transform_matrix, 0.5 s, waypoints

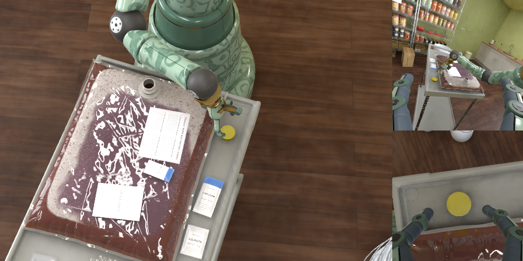R 421 -359 845, 36 12 -93, 32 -95 -1, 49, tips 0 -30 97, 0 30 97. L 341 69 1147, 10 -99 -7, -94 -12 32, 83, tips 0 50 96, 0 -49 97. Camera 721 -816 2097, -25 29 -92, 76 65 0
right matrix: 0.879 0.318 0.356 0.421 0.292 -0.948 0.124 -0.359 0.377 -0.005 -0.926 0.845; gripper: 0.049; thumb: 0.000 -0.030 0.097; index: 0.000 0.030 0.097
left matrix: 0.323 -0.941 0.098 0.341 -0.035 -0.115 -0.993 0.069 0.946 0.317 -0.071 1.147; gripper: 0.083; thumb: 0.000 0.050 0.096; index: 0.000 -0.049 0.097

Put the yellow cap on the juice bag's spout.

right matrix: 0.879 0.318 0.356 0.424 0.293 -0.948 0.124 -0.360 0.377 -0.005 -0.926 0.798
left matrix: 0.322 -0.942 0.098 0.341 -0.035 -0.115 -0.993 0.069 0.946 0.316 -0.070 1.147
